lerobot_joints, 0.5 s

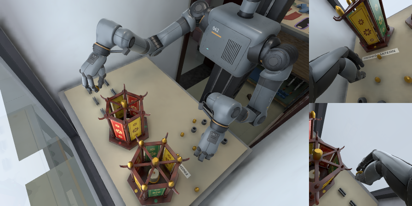R joints 55 22 -13 85 29 -87 14, 725 -143 245, 11 4 -99, 96 27 12, 8, tips 17 33 124, 24 57 125, 6 59 125, -14 43 56. L joints 6 17 -10 128 -5 -102 38, 500 273 85, -1 -1 -100, -90 -43 1, 13, tips 16 -32 123, 25 -62 124, 6 -62 125, -13 -40 66. Torso joints 599. Base. Camera 827 353 748, -39 -47 -79, -80 60 4
{"right_j1.pos": 54.6, "right_j2.pos": 21.6, "right_j3.pos": -13.2, "right_j4.pos": 85.2, "right_j5.pos": 29.0, "right_j6.pos": -87.0, "right_j7.pos": 14.0, "right_grip.pos": 8, "right_thumb_x.pos": 16.7, "right_thumb_y.pos": 33.5, "right_thumb_z.pos": 123.5, "right_index_x.pos": 24.4, "right_index_y.pos": 56.9, "right_index_z.pos": 124.9, "right_middle_x.pos": 5.6, "right_middle_y.pos": 58.6, "right_middle_z.pos": 125.0, "right_ring_x.pos": -13.6, "right_ring_y.pos": 43.2, "right_ring_z.pos": 56.0, "left_j1.pos": 5.8, "left_j2.pos": 16.7, "left_j3.pos": -10.4, "left_j4.pos": 128.0, "left_j5.pos": -5.3, "left_j6.pos": -101.5, "left_j7.pos": 38.4, "left_grip.pos": 14, "left_thumb_x.pos": 16.4, "left_thumb_y.pos": -31.7, "left_thumb_z.pos": 123.4, "left_index_x.pos": 24.8, "left_index_y.pos": -61.7, "left_index_z.pos": 124.2, "left_middle_x.pos": 5.6, "left_middle_y.pos": -61.6, "left_middle_z.pos": 124.8, "left_ring_x.pos": -13.1, "left_ring_y.pos": -40.3, "left_ring_z.pos": 66.4, "t1.pos": 598.9, "forward.pos": 0.0, "left.pos": 0.0, "turn_left.pos": 0.0}

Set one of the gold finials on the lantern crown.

{"right_j1.pos": 56.9, "right_j2.pos": 18.6, "right_j3.pos": -14.8, "right_j4.pos": 85.6, "right_j5.pos": 33.5, "right_j6.pos": -88.3, "right_j7.pos": 10.2, "right_grip.pos": 0, "right_thumb_x.pos": 17.7, "right_thumb_y.pos": 45.9, "right_thumb_z.pos": 120.2, "right_index_x.pos": 24.0, "right_index_y.pos": 51.4, "right_index_z.pos": 122.9, "right_middle_x.pos": 5.6, "right_middle_y.pos": 52.1, "right_middle_z.pos": 122.5, "right_ring_x.pos": -13.4, "right_ring_y.pos": 43.3, "right_ring_z.pos": 56.0, "left_j1.pos": 5.8, "left_j2.pos": 16.7, "left_j3.pos": -10.4, "left_j4.pos": 128.0, "left_j5.pos": -5.3, "left_j6.pos": -101.5, "left_j7.pos": 38.4, "left_grip.pos": 14, "left_thumb_x.pos": 16.6, "left_thumb_y.pos": -32.0, "left_thumb_z.pos": 123.5, "left_index_x.pos": 24.6, "left_index_y.pos": -61.3, "left_index_z.pos": 124.2, "left_middle_x.pos": 5.6, "left_middle_y.pos": -61.7, "left_middle_z.pos": 124.4, "left_ring_x.pos": -13.2, "left_ring_y.pos": -40.3, "left_ring_z.pos": 66.6, "t1.pos": 599.0, "forward.pos": 0.0, "left.pos": 0.0, "turn_left.pos": 0.0}
